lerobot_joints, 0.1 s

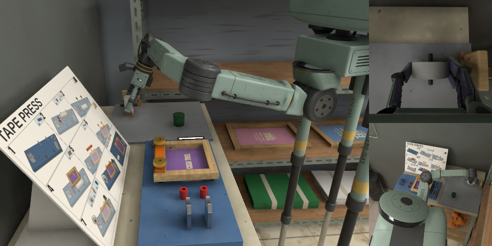R joints -1 104 86 90 100 87 -75, 705 -419 899, 41 -11 -91, -26 -96 0, 74. Torso joints 583. Base. Camera 864 661 1311, -31 -86 -42, -94 34 0
{"j1.pos": -0.6, "j2.pos": 104.2, "j3.pos": 86.5, "j4.pos": 90.3, "j5.pos": 99.8, "j6.pos": 86.7, "j7.pos": -75.4, "grip.pos": 62, "t1.pos": 583.4, "forward.pos": 0.0, "left.pos": 0.0, "turn_left.pos": 0.0}

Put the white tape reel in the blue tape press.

{"j1.pos": -0.6, "j2.pos": 104.5, "j3.pos": 86.3, "j4.pos": 90.1, "j5.pos": 99.6, "j6.pos": 86.9, "j7.pos": -75.2, "grip.pos": 51, "t1.pos": 583.5, "forward.pos": -0.1, "left.pos": 0.1, "turn_left.pos": 0.0}
